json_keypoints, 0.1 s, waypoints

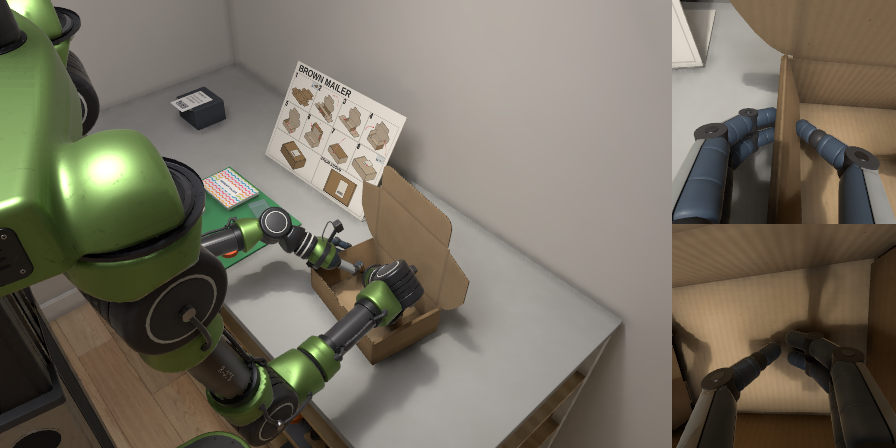R 558 -30 823, 21 10 -97, -2 -99 -11, 5, tips 0 -12 145, 12 11 146, -12 10 146. L 583 125 841, 78 -1 -62, -3 -100 -1, 16, tips 0 19 144, 12 -14 144, -12 -13 144. Base. Camera 28 -652 1839, 40 62 -68, 84 -54 0
{"right": {"points": [532.9, -43.0, 939.3, 558.3, -18.1, 824.0, 557.7, -42.9, 821.3], "thumb": [0.0, -11.7, 145.3], "index": [11.5, 10.5, 146.4], "middle": [-11.5, 10.1, 146.1]}, "left": {"points": [489.1, 126.9, 915.2, 582.7, 107.4, 840.6, 583.7, 143.3, 841.1], "thumb": [0.0, 19.3, 143.7], "index": [11.5, -14.1, 144.0], "middle": [-11.5, -13.5, 144.3]}, "base": [0.0, 0.0, 0.000]}

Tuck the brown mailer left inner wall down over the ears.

{"right": {"points": [530.5, -43.6, 929.9, 556.9, -13.0, 815.4, 556.1, -50.5, 811.4], "thumb": [0.0, -11.8, 145.7], "index": [11.5, 10.2, 146.6], "middle": [-11.5, 37.2, 153.2]}, "left": {"points": [488.9, 127.0, 902.2, 583.5, 117.2, 828.3, 584.0, 138.2, 829.2], "thumb": [0.0, 1.3, 136.7], "index": [11.5, -7.1, 142.0], "middle": [-11.5, -2.5, 140.3]}, "base": [0.0, -0.3, 0.000]}
